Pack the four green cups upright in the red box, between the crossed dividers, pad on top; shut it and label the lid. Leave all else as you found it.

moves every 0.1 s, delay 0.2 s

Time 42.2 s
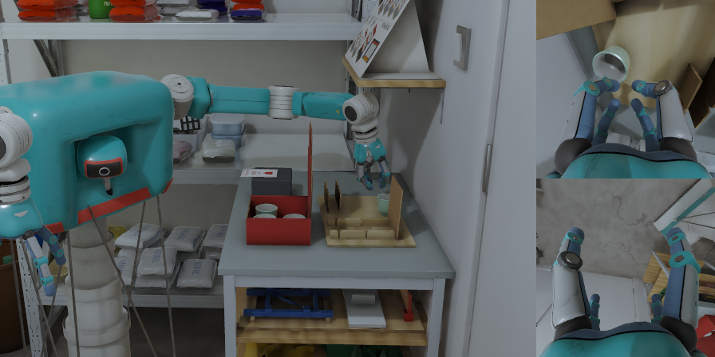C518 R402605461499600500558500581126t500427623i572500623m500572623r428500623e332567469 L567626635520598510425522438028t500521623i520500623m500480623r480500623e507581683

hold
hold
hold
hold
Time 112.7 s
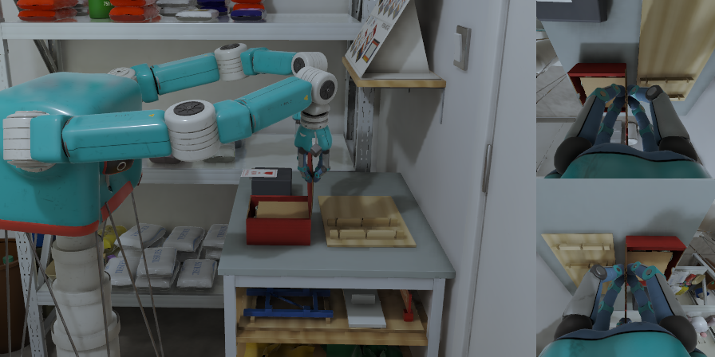C518 R521603577500598518431487571004t500491623i509500623m500509624r492500624e461563528 L522603632500599490573507568004t500510623i508500623m500493623r490500623e471553689

R490498501500519498500 L491498499500481499500
R488498502500525498500 L488498498500475498500i488500493e496493509
R487499503501528498500t500506497i491500495m500490495 L487498497499472498500e495490509
R486499505501530498500e497500485 L486498496498470498500
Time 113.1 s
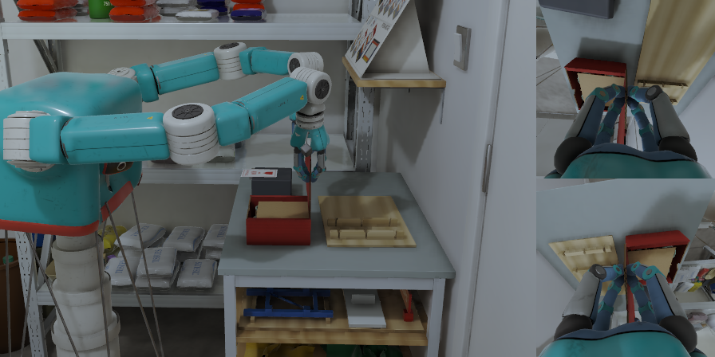C518 R519603577505598517443488582004t500491623i508500623m500509623r492500623e461564524 L520603631502599490560506580003t500509622i507500623m500493623r491500622e470552691

R487499507501531499500i490500495m500489494e497497490 L487499495498469498500
R488499508502531499500t500508496i489500494m500488493r512500493 L488499494498468498500
R489500509502532498500t500509495i488500493m500487492r513500492 L489499492498468499500
R489500510502532498500 L489499491498469499500
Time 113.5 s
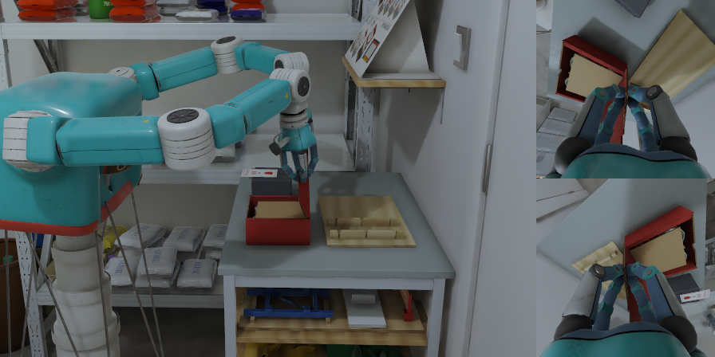C518 R514603579516598513488488599005t500491623i508500623m500509623r492500623e460564517 L515603630511599492516506599004t500510623i507500622m500493623r491500622e468547695

R489500512502531498500 L489500490498469498500
R490500512503531497500m500487493 L490500490497468497500
R491501512503531496500 L490500490496469496500e499490493
R491501512503530495500 L490501490496470495500
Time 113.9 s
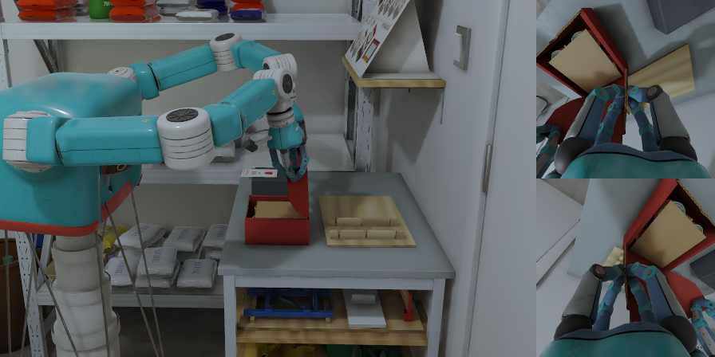C518 R510603583524597507533485593004t500491622i508500623m500508623r492500623e460564518 L511603626517598496470509595003t500510622i507500622m500493623r491500623e468545693

R490503511503524493500 L489502491496476493500
R489505508503517490500 L489504494497482491500
R486507505502510487500 L486507497498490487500
R483511503501505484500 L483510499499496483500
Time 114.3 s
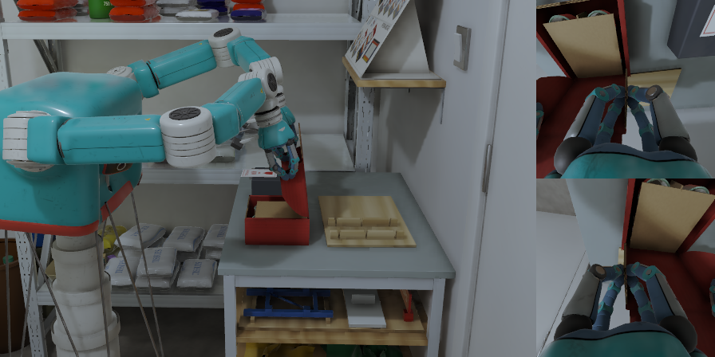C518 R507604586533594501562478575004t500491622i508500623m500508623r492500623e461564520 L507604623525597498440517578003t500509622i507500622m500493623r491500623e468542691

R481514502499501481500 L481513501499498481500
R481517501499500479500 L481515501499499480500
R483518501499499479500 L483516501499501480500
R485518501498499481500e500512500 L485517501499501481500
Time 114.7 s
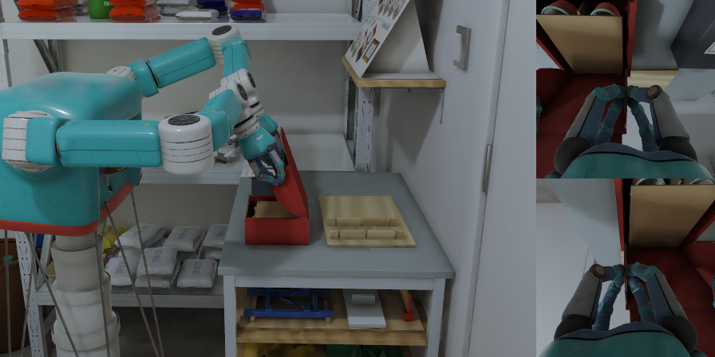C518 R500609587557582498560460569004t500491622i508500623m500508623r492500623e460568516 L500609622550586499440536571003t500509622i507500622m500493623r491500623e467541692

R488517500498499483500i489499494m499487493r514499492e501509503 L488515501500501482500
R491516500498498484500e501510504 L490514501500501484500
R492515500498498487500e501512504 L492512501500501487500i489500494r511500494
R494512500498499489500e500513507 L494510500501501489500
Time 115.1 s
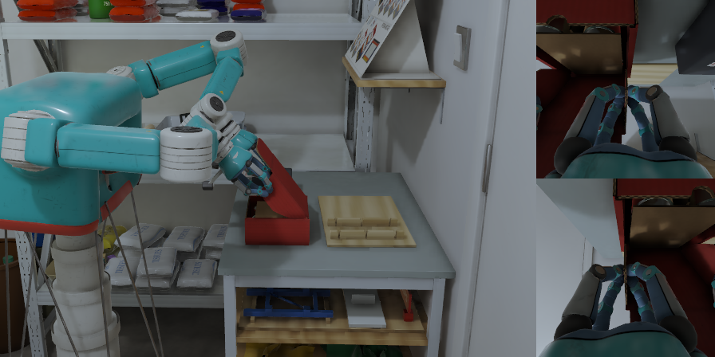C518 R494616587577563499546445570004t500491622i508500623m500508623r492500623e460573517 L495616623572569498453551573003t500509622i507500622m500493623r491500623e470547687

R496510500498499491500e500511505 L495508500501500491500
R497507500499499494500 L497504500500500494500
R498504499499500497500 L498502501500500497500
R500502499
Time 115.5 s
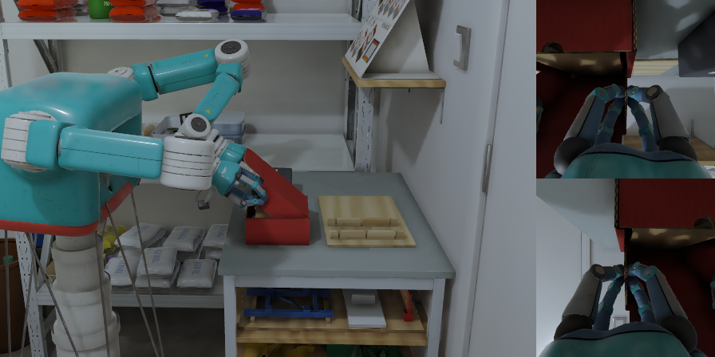C518 R492620587586551500536440572003t500492622i508500623m500508623r492500623e460577518 L492620623582558498462557573003t500509622i507500623m500493623r491500623e472552682

L499498500500500500500
hold
Rt500506497i491499496m499490495r511499494
Rt500502499i497500498m500497498r504500498
Rt500499500i501500500m500501500r499500500
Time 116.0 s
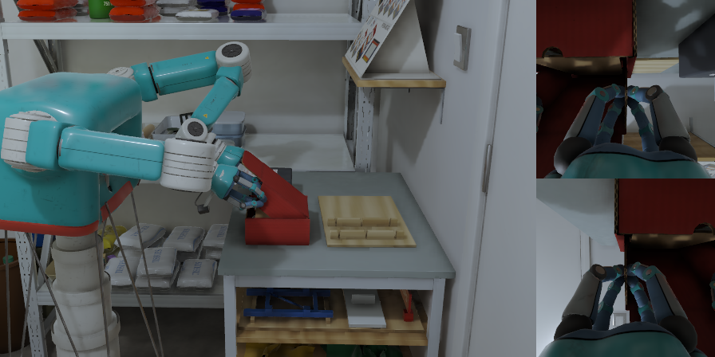C518 R491620587587549500535439571005t500491623i508500623m500509623r492500623e460577519 L492621623583556497463557574003t500509622i507500623m500493623r491500623e472553681

Rt500498500i502500500m500502500r498500500
Rt500497500i503500500m500503500r497500500
Rt500495500i504500500m500504500r496500500
Rt500490500i510500499m500510499r490500499
Rt500493501i511500500r491500500
Ri508500500m500506500r493500500
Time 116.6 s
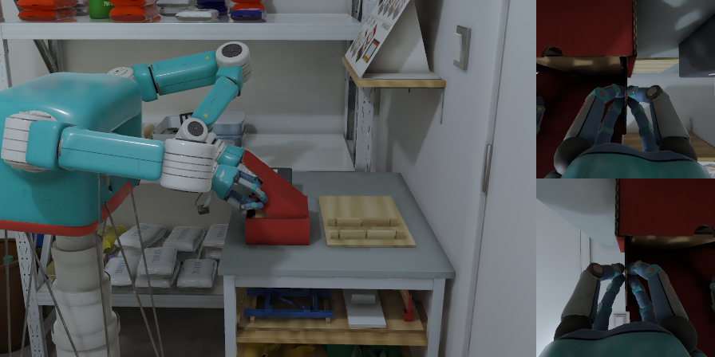C518 R492621587587550499535440572010t500488623i511500623m500512623r489500623e460577519 L492621623583556497463557574003t500509622i507500623m500493623r491500623e472552681

Ri503500501
R498498501r499500500
R494496501
R489493500i499500500
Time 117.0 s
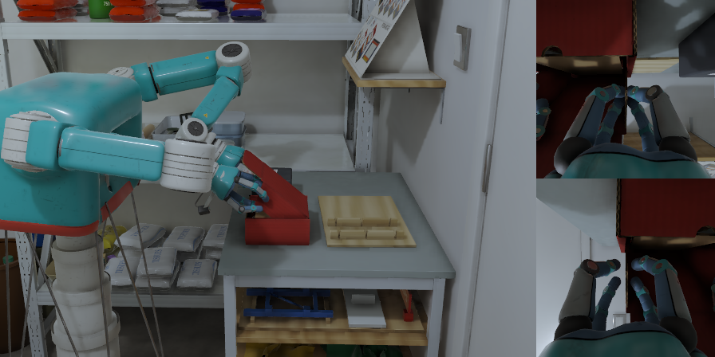C518 R492621587587550499535440572025t500481623i520500623m500520623r481500623e460577519 L492621623583556497463557574003t500509622i507500623m500493623r491500623e472552682

R484490500
R482489499
R485490489499499501500
R489492479496497502500t500499500e496490480
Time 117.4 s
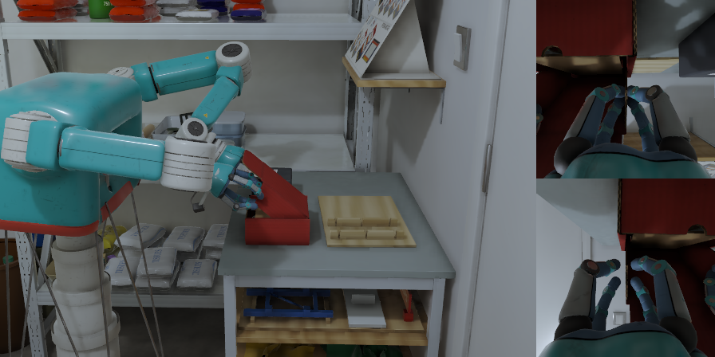C518 R487618587587550499535440572025t500481624i519500623m500520623r481500623e460577519 L492621623583556497463557574003t500509622i507500623m500493623r491500623e472552682

R491492479490492506500e495481478 L499499500
R492491487484487510500i501500500r499500500e496472481
R493487494482482512500e494466483 Lm500514491e500498499
R493483498482478512500t500499500m500501500
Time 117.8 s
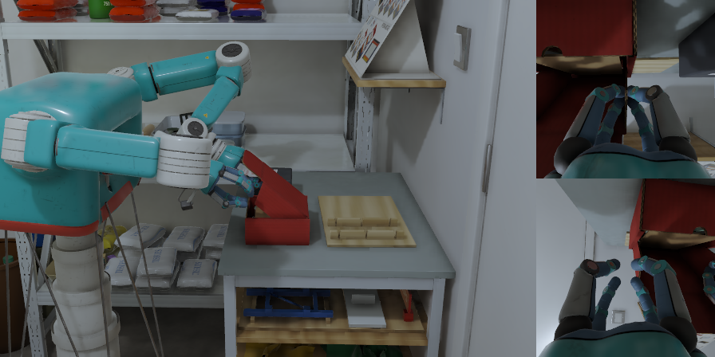C518 R482615580584555501532450581026t500480624i519500623m500520623r481500623e459569511 L492621623583556497463557574003t500509622i507500623m500493623r491500623e472553682

R494480500483475511500i501500500r499500500
R494479502485473510500i501500500r499500500
R495477504487471507500m500501500
R496477505489470505500t500499500i501500500m500501500r499500500
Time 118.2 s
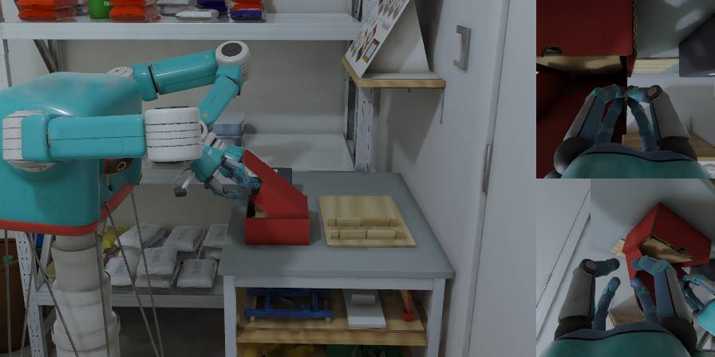C518 R480610579573568509512474596027t500479624i520500623m500520623r480500623e456557505 L492621623583556497464557574003t500509622i507500623m500493623r491500623e472552681

R497479506490469503500i501500500m500501500r499500500
R498480507492468500500t500499500i502500500m500501500r499500500
R499483509494467498500i501500500m500501500r499500500
R499485510496467496500t500499500i501500500m500501500r499500500
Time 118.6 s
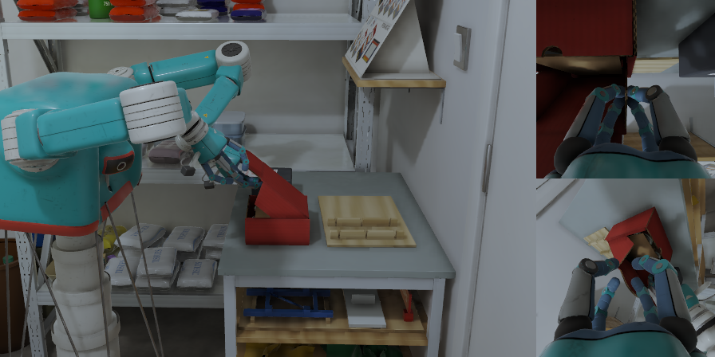C518 R478600582557577528465492593029t500479624i521500623m500521623r479500623e447546494 L492621623583556497464557574003t500509622i507500623m500493623r491500623e472552681

R500488512498468494500m500501500e491498488
R501491514500468493500e494501491
R501496515502469492500
R501500515504471492500
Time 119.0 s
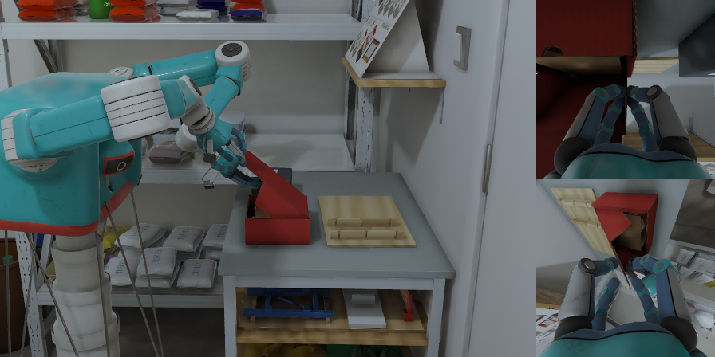C518 R478595587544575550425499567031t500478624i522500623m500522623r478500623e444545489 L492621623583556497463557574003t500509622i507500623m500493623r491500623e472552681

R501502512505477493500
R501502510504484494500
R500501505502492496500
hold
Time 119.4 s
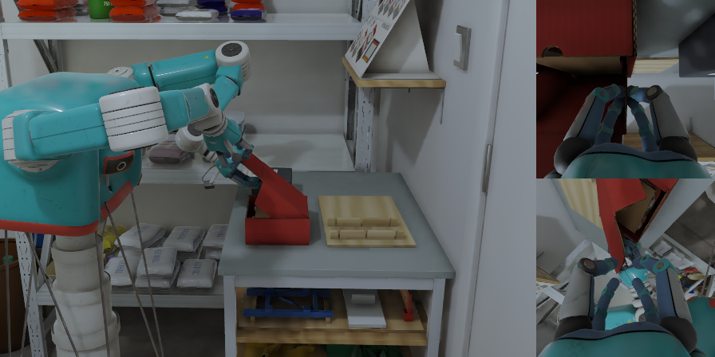C518 R478595593528568568406505534032t500477624i522500623m500522623r478500623e444550488 L492621623583556497463557574003t500509622i507500623m500493623r491500623e472552681

hold
R499499500500500500500 Lr510500495
hold
R500500501t500501500m500499500
R504503502
R508507503t500503500i497500500m500497500r503500500
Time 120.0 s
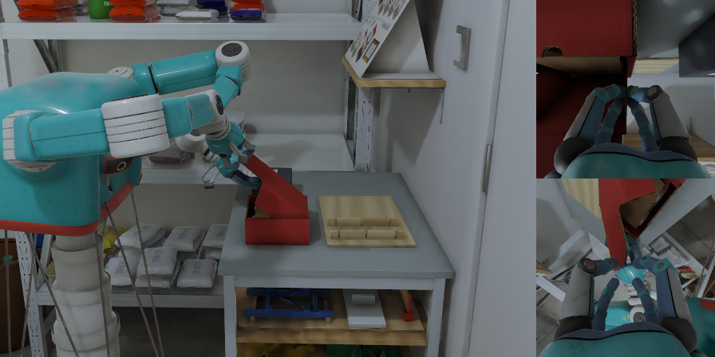C518 R478595594527566570405507530032t500477624i522500623m500522623r478500623e444551487 L492621623583556497463557574003t500509622i507500623m500493623r491500623e472552681

R510508504t500505498i494500498m500495498r505500498
R510508505500501500500t500504500i496500500m500497500r503500500
R510508505t500503499i497500499m500497499r503500499
R509507504t500505498i494500497m500494498r506500498
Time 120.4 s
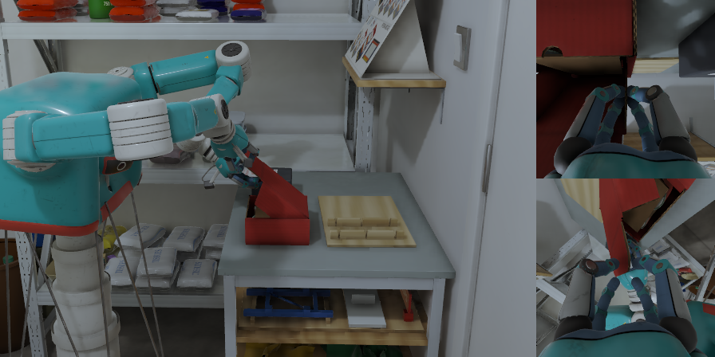C518 R481598595527566570405507530027t500480623i520500623m500520623r479500623e446553489 L492621623583556497463557574003t500509622i507500623m500493623r491500623e472552681

R505504503t500505500i496500500m500496500r504500500
R501500501t500503501m500497501r503500501
Rt500502502m500498502r501500502
Rt500504501i497500501m500497501r503500501
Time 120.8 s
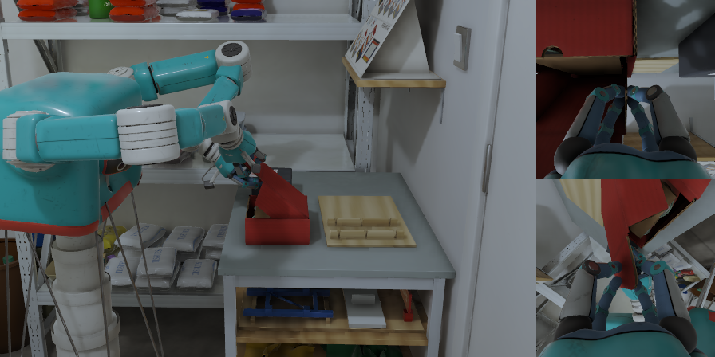C518 R485601597527566570405506531016t500486622i515500621m500515622r484500621e448556492 L492621623583556497463557574003t500509622i507500623m500493623r491500623e472552681

Rt500505500i496500500m500495500r504500500
Rt500506500i495500501m500494500r505500500
Rt500506500i495500500m500494500r505500500
Rt500501499i500500499m500499499r505500500
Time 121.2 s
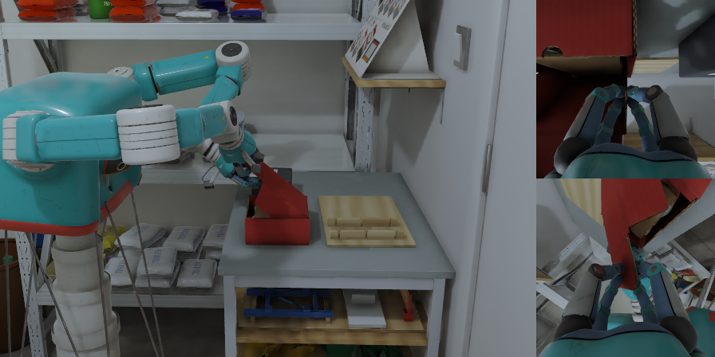C518 R485601597527566570405507531010t500489624i513500623m500513623r486500623e448556492 L492621623583556497463557574003t500509622i507500623m500493623r491500623e472552681

Ri500500499m500500499r506500500
Rt500502498i498500498m500498498r503500499
Rt500508497i491500496m500491496r505500496
Rt500511495i486500493m500485493r510500493
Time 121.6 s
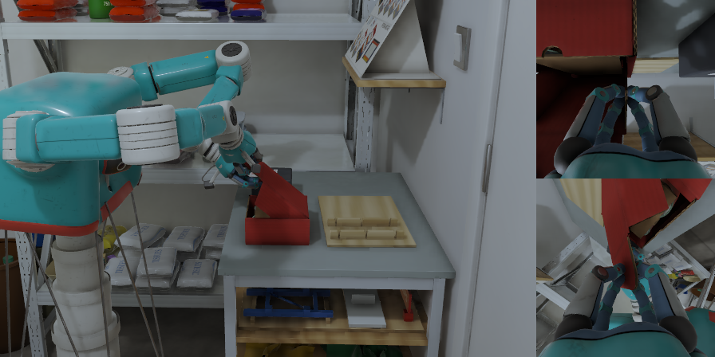C518 R485601597527566570405507531008t500491624i513500624m500512624r491500624e448556491 L492621623583556497463557574003t500509622i507500623m500493623r491500623e472552681

Rt500512494i483500491m500482491r514500491
Ri484500492 Lt500493497i492500496m499511494r508500497
Rm500484492 Lt500498499i497500499m500504498r503500499
Ri485500493 Lt500501500i501500500m500499500r499500500
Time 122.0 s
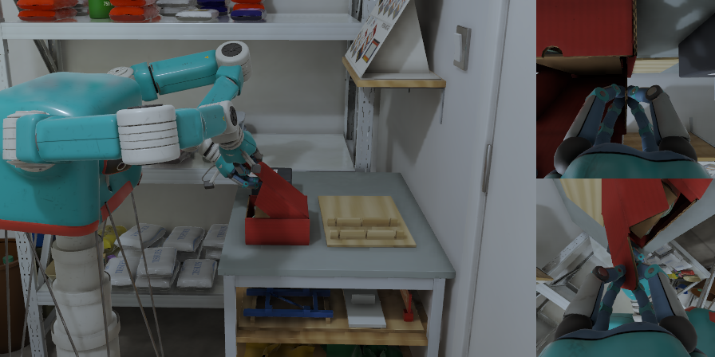C518 R485601597528566570405507531004t500493623i510500623m500510624r491500623e448556492 L492621623583556497463557574003t500509622i507500623m500493623r491500623e472552681

Lt500502500i502500500m500498500r498500500
Lt500503499i503500499m500497499r497500499
Lt500504500i504500500m500496500r496500500
Lt500509500i511500500m500489500r491500500
Lm500489500
Lt500504500i507500500m500493500r495500500
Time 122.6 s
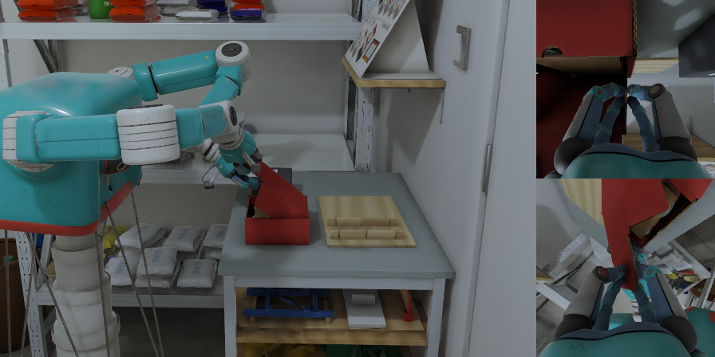C518 R485601597528566570405507531003t500493623i510500624m500510624r491500623e448556491 L492621623582556497463557574011t500514622i511500623m500489623r487500623e472552681

hold
L498498500
L494495501501499500500
Rt500510495i485500491m500484491 L489492501502498500500
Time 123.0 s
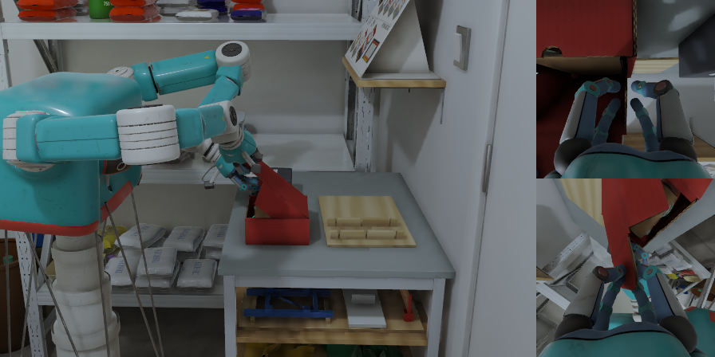C518 R485601597528566570405507531003t500493623i510500624m500510624r491500623e448556491 L492621623583556497463557574025t500519623i519500623m500481623r481500623e472552681

L485489500502497500500
L484488502502497499500
L487490512503496500500
L493494523506496502500
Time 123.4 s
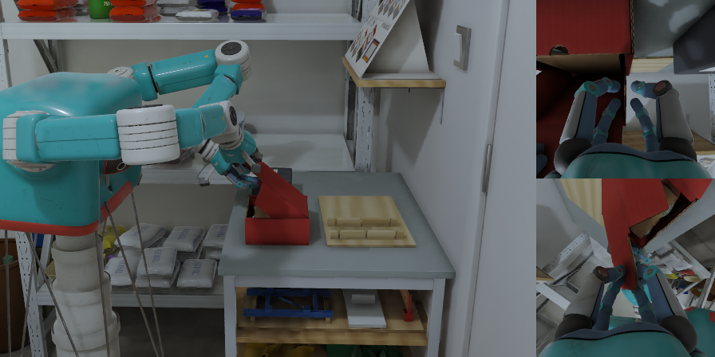C518 R485601597528566570405507531003t500493624i510500624m500510624r491500623e448556491 L488618623582557501461555574025t500519623i519500623m500481623r481500623e472551679

L500498530511498507500t500497499i495500498m500505498r505500498e494486521
L506501533516500513500t500498500i498500500m500502500r503500500e490482526
L516504531517501520500i497500499m500503499r503500499e488483533
L525506526515502526500t500496499i494500498m500506498r507500498e487487533
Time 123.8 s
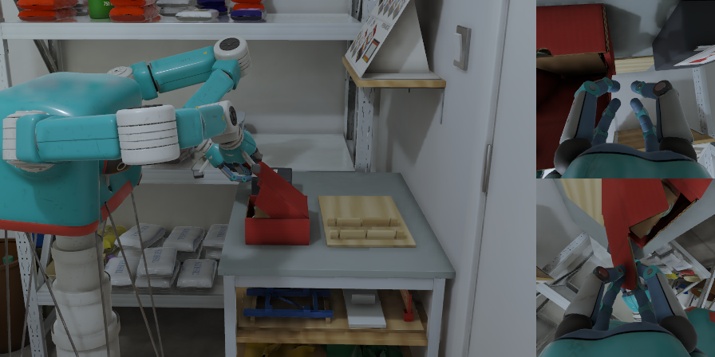C518 R485601597528566570405507531003t500493624i510500624m500510624r491500623e448556491 L486616633578561512455543578022t500518622i518500622m500482622r483500622e470545686

L534505514510507528500t500501501i501500501m500499501r499500501e489491527
L538503501504513527500t500498499i497500499m500503499r504500499
L539501490500519523500t500499501i501500502m500499502r500500502
L538502484498524520500t500499500i499500500m500501500r501500500
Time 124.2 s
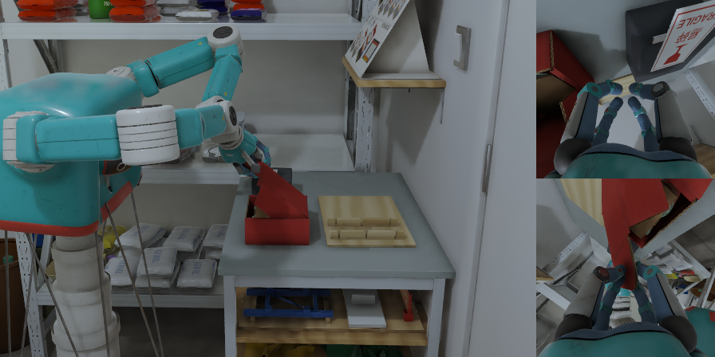C518 R485601597528566570405507531003t500493624i510500624m500510624r491500623e448556491 L497619642552583520451509587017t500516622i515500622m500485622r486500622e465541697

L535502481497528516500t500496499i495500498m500505498r505500498
L533502479496530512500t500496501i497500501m500503501r504500501
L531501479494530508500r503500501
L530502479493531504500t500497501i499500502m500501502r502500501
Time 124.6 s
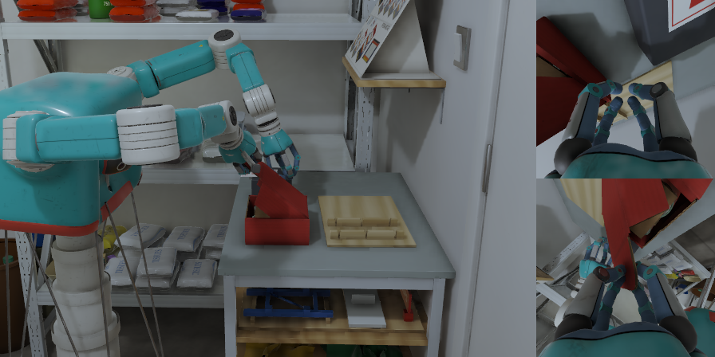C518 R485601597528566570405507531003t500493624i510500624m500510624r491500623e448556491 L513621635531595502483503599013t500514622i513500621m500487621r489500622e468547696

L528504480492531501500t500496500i496500500m500504500r502500500
L526505479491531499500t500497499i495500498m500505498r505500498
L524507479489530497500t500497500i497500500m500503500r503500500
Rt500509495i485501491m499484490r515501491 L521509478487529496500t500495500i495500500m500504500r504500500e506531488
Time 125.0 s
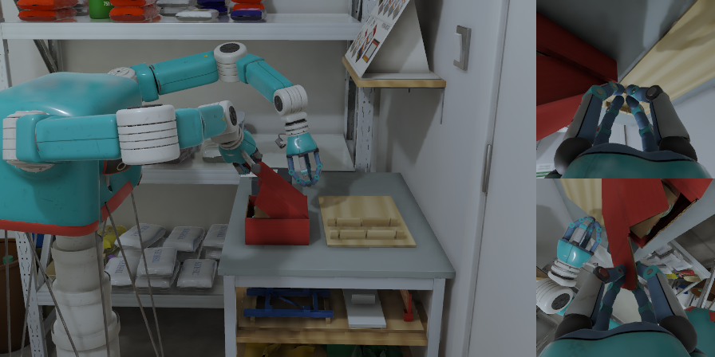C518 R485601597528566570405507531003t500493624i510500624m500510624r491500623e448556491 L524623626521596483521513597008t500510623i511500623m500489623r491500623e470555693

L516513478485528496500r504500500e505533486
L510517478483525497500t500495500i495500500m500505500r505500500
L501520481482519500500t500497498i497500498m500503498r504500498
L493519486483513503500t500493496i492500496m500508496r508500496
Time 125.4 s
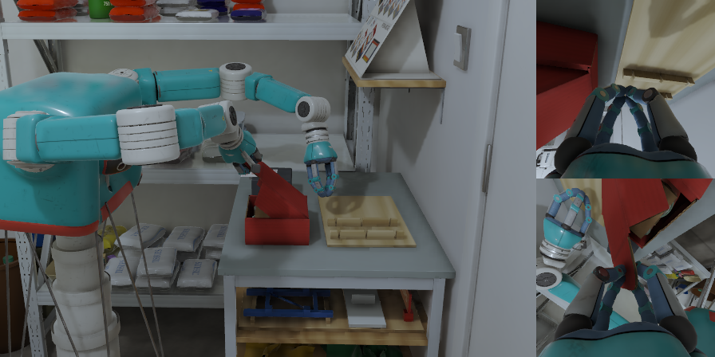C518 R485601597528566570405507531003t500493624i510500624m500510624r491500623e448556491 L533627616512590457560528575003t500507624i508500624m500491624r492500624e473568687

L487512492489508503500i491500496m500508496r509500495
L486505496495504501500t500493497
L490500499
hold
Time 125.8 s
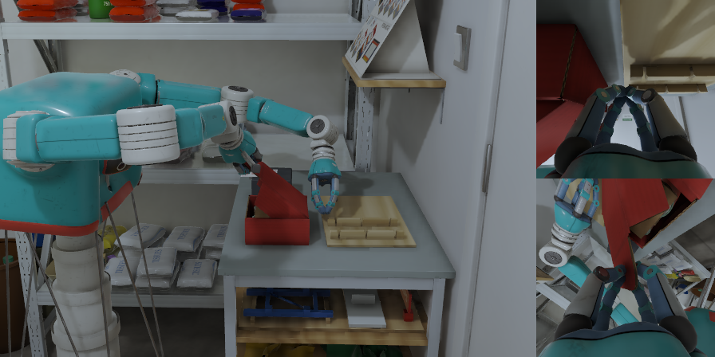C518 R485601597528566570405507531003t500493624i510500624m500510624r491500623e448556491 L531635609499577437572544553001t500507624i507500624m500493624r493500624e473582684

hold
L499499500500500501500i493500496r508500496
hold
Lr507500496
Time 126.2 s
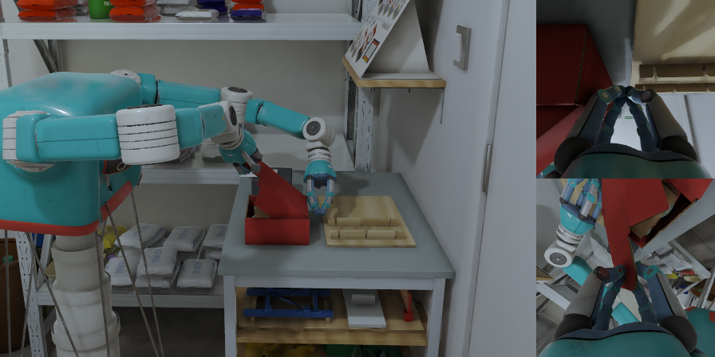C518 R485601597528566570405507531003t500493624i510500624m500510624r491500623e448556491 L529636609498577436573545552001t500507624i507500624m500493624r493500624e472583686

R498501500
R493508501498498496500 Lt500494496
R487517501496497491500
R483527501494497486500
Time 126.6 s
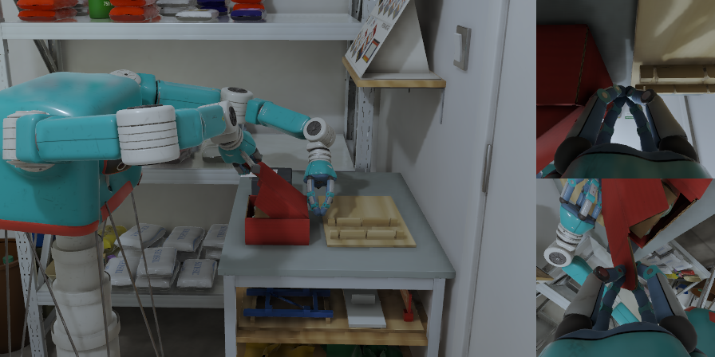C518 R485602597528566570405507531003t500493624i510500624m500510624r491500623e448556491 L529636609497577436572546552000t500507624i507500624m500493624r493500624e472583686

R481534501493497483500t500508496i484501491m499484491r515501491 Li494500496
R483535501493498482500 Lt500495497
R487533501494498482500
R491528501495499484500i483501490m499483490r515501491 Lr506500496
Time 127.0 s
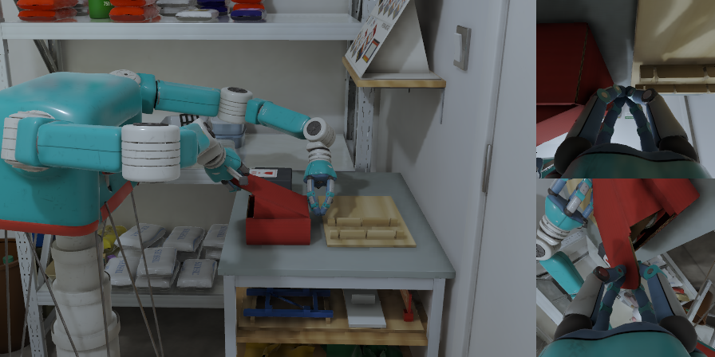C518 R477615597541563566409533525004t500493624i511500624m500510624r491500623e450567491 L529636609497577436573546552001t500507624i507500624m500493624r493500624e472583686

R494523501496499487500 Lm500506496
R496517500496499490500 Li494500497r506500497
R497511500496500492500i483501490m499483490r515501491
R498504500498500495500i483501490m499483490r515501491 Lm500506497r506500497
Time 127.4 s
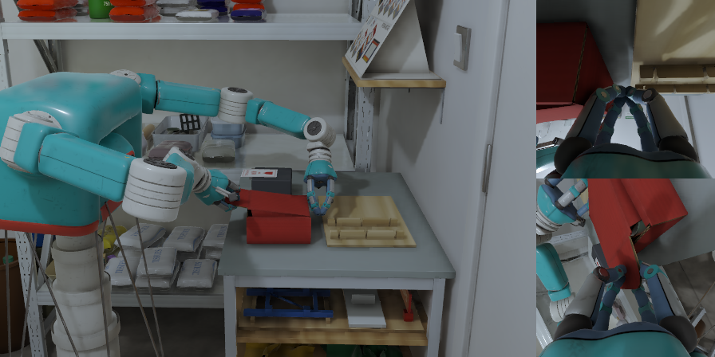C518 R474625598553556564418552522004t500493624i511500624m500511624r491500623e449582492 L529636609497577436573546551001t500507624i507500624m500493623r493500623e472583686

R500496500500500498500i482501490m499483490r515501491
R502485499503500500500i483502490m499483490r515501491
R504474499506500501500i483502490m499483490r515502492
R508469499507501501500i483502490m499483490r515502492
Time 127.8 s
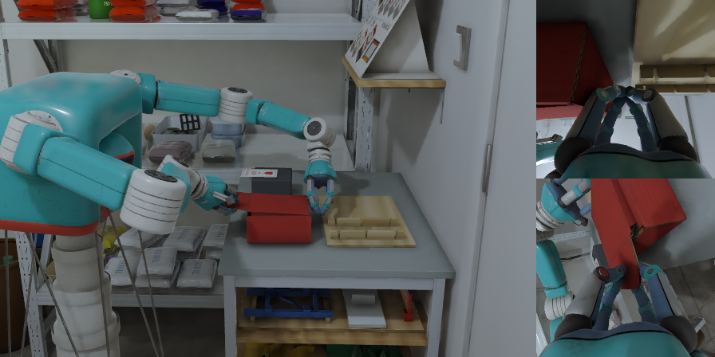C518 R475624598555552565420555524003t500493624i511500624m500510624r491500623e448584491 L529636609497577436573546551001t500507624i507500624m500493623r493500624e472583686

R510469500508501500500i483502490m499484490r515502491
R510474500507501497500i483502490r515502491 Lt500496497i495500497
R509482500504501493500i483502490m499485491r515502491
R506492500501501487500i483502490m499486492r515502491 Lr505500497
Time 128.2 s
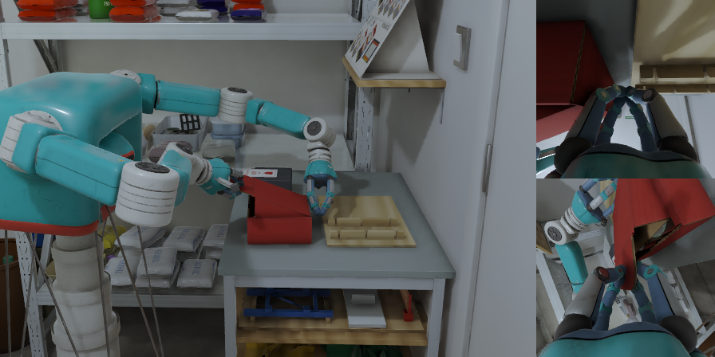C518 R478613597556545570420552531002t500493624i510500624m500509623r491500623e447580488 L529636609497577436573546551001t500507624i507500624m500493623r493500624e472583686

R504500501498500480500i484502490m499486492r515502491 L499498500
R504507501496500474500i484502490m499487492r515502491
R505511500494501470500i484501490m499487493r515501491
R506513500494502469500i484501491m499487493r515501491
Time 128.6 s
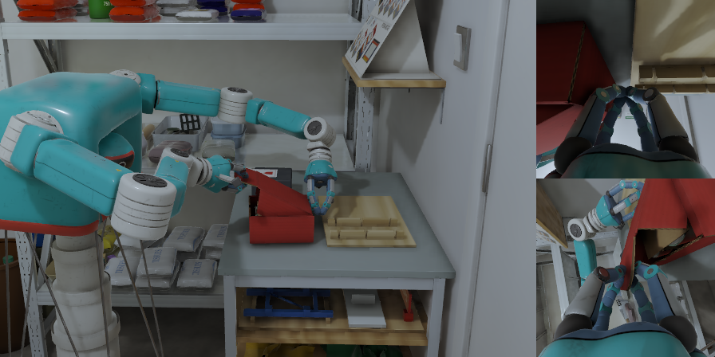C518 R480610597566527570437571531001t500493624i510500623m500508622r491500623e445589488 L529635610497577436573546551001t500507623i507500623m500493623r493500623e472583686

R508513501493502470500i484501491m499488493r516501491
R510514501492503470500i484501491m499488494r516501492e490533509
R511514502492505470500i484501491m499487493r516501492e491530511
R510512501493506473500i483501490m499485492r516501491e493526512 Lm500506497
